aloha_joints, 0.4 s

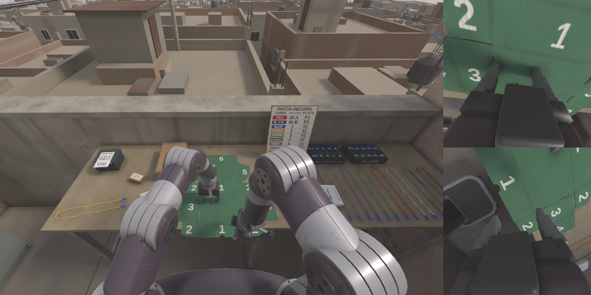R joints -22 10 56 112 0 -15 -54, 335 -75 85, 27 11 -96, 94 -24 24, 78. L joints -17 63 13 76 -1 29 17, 504 53 15, 0 0 -100, -1 -100 0, 70. Torso joints 775. Base. Camera 22 0 835, 72 -1 -69, -1 -100 0
[-0.299, 1.093, 0.219, 1.324, -0.009, 0.507, 0.301, 0.74, -0.391, 0.171, 0.983, 1.946, -0.004, -0.260, -0.944, 0.83, 0.775, 0.000, 0.000, 0.000]

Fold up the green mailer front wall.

[-0.309, 1.120, 0.217, 1.305, -0.050, 0.516, 0.347, 0.76, -0.429, 0.272, 1.052, 1.854, 0.004, -0.386, -1.151, 0.80, 0.774, 0.000, 0.000, 0.000]
